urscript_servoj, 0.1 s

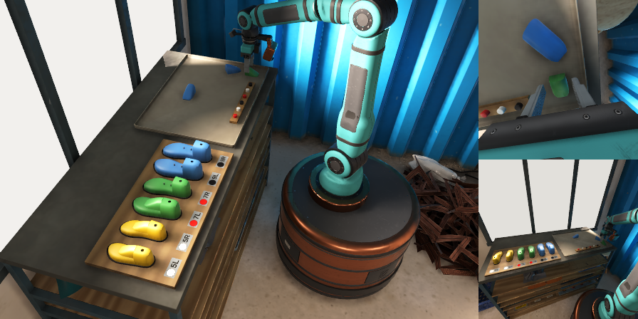R joints 24 -2 116 0 65 153, 560 -227 42, 0 0 -100, 4 -100 0, 52. Camera 61 1299 1025, 24 -68 -70, -94 -34 1
servoj([0.4276, -0.0269, 2.0284, 0.0030, 1.1381, 2.6756])
rq_move(134)

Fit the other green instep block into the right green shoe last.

servoj([0.4273, -0.0149, 2.0531, 0.0031, 1.1007, 2.6759])
